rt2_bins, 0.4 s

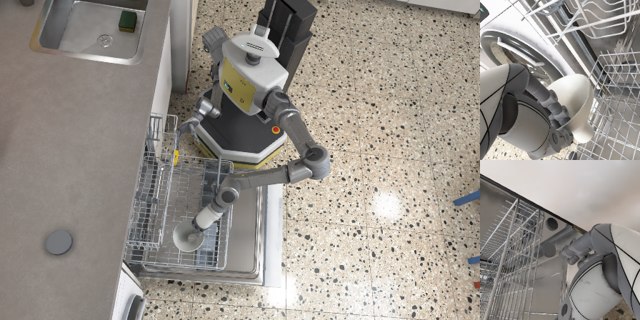R 420 3 39, 55 83 -10, 74 -54 -40, 104, tips 9 -10 133, 25 112 135, 6 113 135, -11 113 131. L 679 411 265, 9 1 -100, -99 -9 -9, 1, tips 17 -40 134, 25 -57 136, 7 -58 135, -11 -66 131. Camera 978 668 1769, -37 -22 -90, -74 66 14

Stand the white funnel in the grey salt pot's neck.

0 128 128 128 128 128 128 0 128 128 128 128 128 128 128 128 128 128 128 128 160 96 124 128 128 128 255 128 128 128 128 128 128 128 128 128 128 128 128
